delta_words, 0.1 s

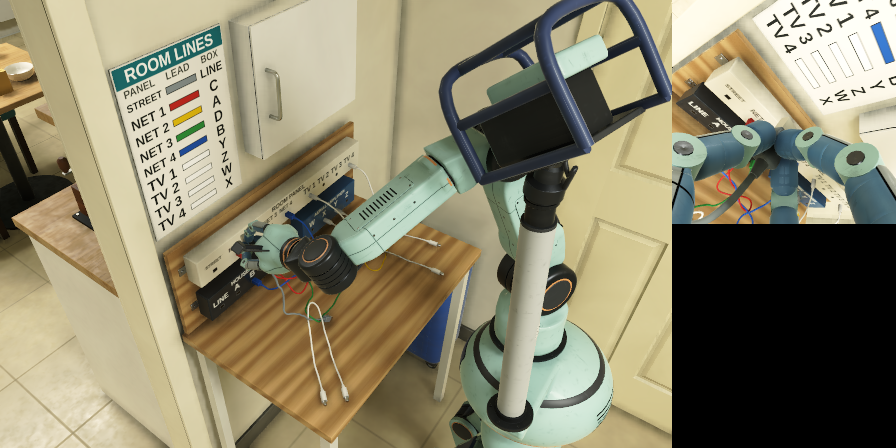R -171 737 827, -61 39 68, 52 -46 73, 6, tips 0 -15 146, 2 1 145, -14 8 146. Base. Camera 1200, 0 64 76, 100 1 0

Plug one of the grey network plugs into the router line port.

R left 3 up 4 near 2 tipaway 0 close 6t499508496i497498498m508493495 B500500500
